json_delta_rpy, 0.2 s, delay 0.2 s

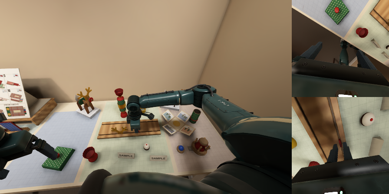R 432 -115 46, 0 0 -100, -94 33 0, 17. L 340 247 218, 0 0 -100, 0 -100 0, 110. Base. Head -24 39. Camera 108 -34 560, 71 -31 -63, -40 -92 0

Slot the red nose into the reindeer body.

{"right": {"position": {"x": -0.3, "y": -0.6, "z": -0.1}}}
